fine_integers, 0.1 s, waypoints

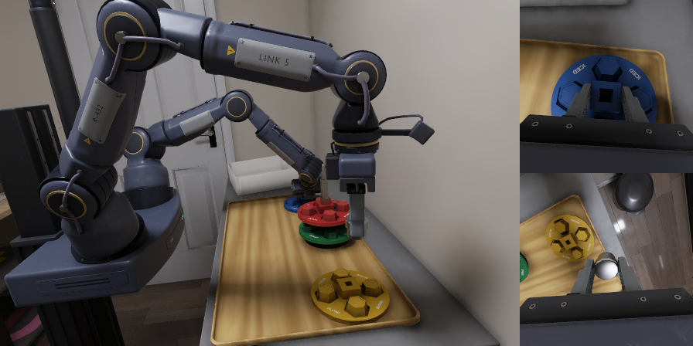R 563 -358 1057, 0 0 -100, -33 -94 0, 34. L 597 309 839, 0 71 -71, 100 0 0, 45. Base. Camera 406 -795 1289, 2 96 -29, 99 -6 -10
56319,-35837,105673,-30949,5287,72,3435,59689,30934,83916,-17632,-17549,-7251,4492,0,0,0

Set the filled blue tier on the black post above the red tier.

56336,-35930,105661,-30954,5445,41,2449,59683,30936,83928,-17629,-17549,-7250,3492,-1,-7,0
